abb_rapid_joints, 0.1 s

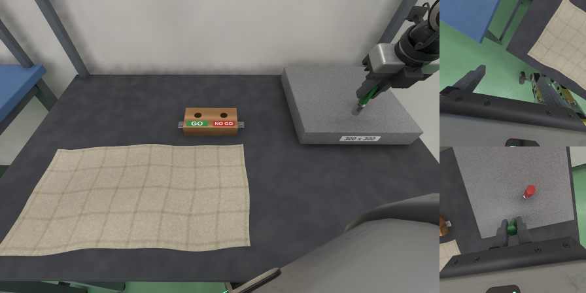R joints 64 107 -69 117 -97 68 -141, 334 -507 145, 29 -13 -95, -43 -90 0, 18. L joints 146 98 -122 122 -86 104 -159, 322 409 227, 17 -2 -98, -10 -99 0, 110. Torso joints 406. Base. Head -24 52. Camera 108 -31 452, 56 -25 -79, -41 -91 0
T_ROB_R: MoveAbsJ [63.9,107.1,-69.2,116.8,-96.8,68.2,-141.0], vmax, fine, tool0;
T_ROB_R: g_MoveTo 18.2;
T_ROB_L: MoveAbsJ [145.6,97.8,-121.6,122.2,-86.3,104.2,-159.3], vmax, fine, tool0;
T_ROB_L: g_MoveTo 110.0;
Set_torso [406.3];
Set_base [0.0,0.0,0.0];
Set_head [-24.0,52.0];

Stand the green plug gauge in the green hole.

T_ROB_R: MoveAbsJ [63.7,100.8,-64.8,120.3,-100.0,73.1,-134.2], vmax, fine, tool0;
T_ROB_R: g_MoveTo 0.7;
Set_head [-23.9,51.8];
